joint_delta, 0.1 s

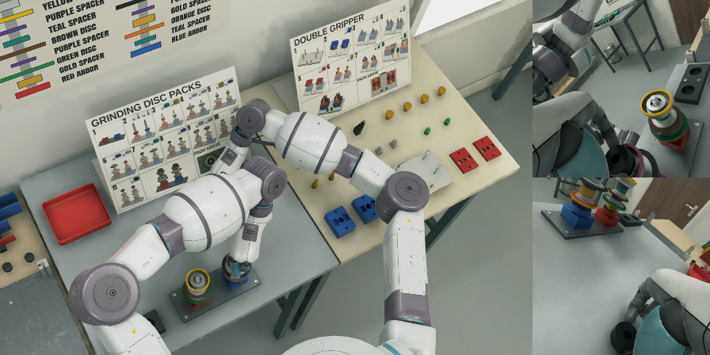R joints 123 40 -86 75 124 -82 -77, 811 -170 3, 0 1 -100, -34 94 1, 28, tips 24 24 133, 24 92 135, 8 54 92. L joints 153 12 -103 98 140 -107 -135, 555 -60 149, 0 1 -100, 80 -60 0, 22, tips 24 -29 133, 25 -85 135, 9 -56 79. Torso joints 281. Base. Camera 86 334 1676, 36 -33 -87, -50 -86 11

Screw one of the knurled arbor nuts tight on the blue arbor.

R500499500499500500500499m500500500 L478553508495561602726509t500506500i499493500m500502508 B500500500
